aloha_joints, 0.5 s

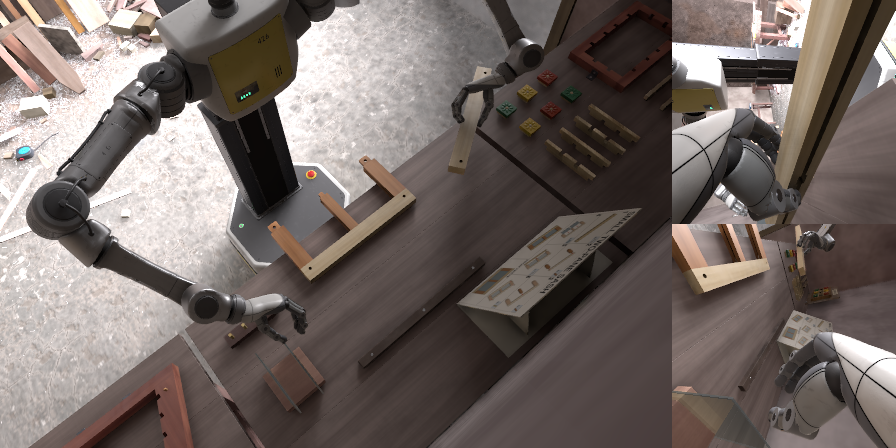R joints 83 81 -117 102 21 16 10, 675 -342 210, 63 1 -77, 1 100 3, 27, tips 15 29 134, 25 72 135, 6 73 135, -11 74 131. L joints 68 84 -122 73 -5 82 -29, 498 460 152, 41 -65 -64, 84 54 0, 41, tips 14 -22 134, 26 -79 135, 7 -80 135, -11 -73 131. Torso joints 785. Base. Camera 1054 -383 1388, -40 23 -89, 63 77 -8
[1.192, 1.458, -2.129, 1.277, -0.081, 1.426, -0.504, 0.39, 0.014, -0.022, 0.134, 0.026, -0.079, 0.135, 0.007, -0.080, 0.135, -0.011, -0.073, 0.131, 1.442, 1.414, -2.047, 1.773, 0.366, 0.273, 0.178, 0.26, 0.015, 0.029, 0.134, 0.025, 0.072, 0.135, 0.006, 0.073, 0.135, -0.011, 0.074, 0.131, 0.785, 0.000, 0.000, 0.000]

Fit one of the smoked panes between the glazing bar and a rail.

[1.194, 1.460, -2.129, 1.280, -0.083, 1.425, -0.502, 0.25, 0.017, -0.056, 0.124, 0.023, -0.059, 0.130, 0.006, -0.066, 0.131, -0.011, -0.073, 0.131, 1.441, 1.355, -2.103, 1.611, 0.366, 0.398, 0.197, 0.27, 0.015, 0.028, 0.134, 0.025, 0.073, 0.135, 0.006, 0.073, 0.135, -0.011, 0.075, 0.131, 0.785, 0.000, 0.000, 0.000]
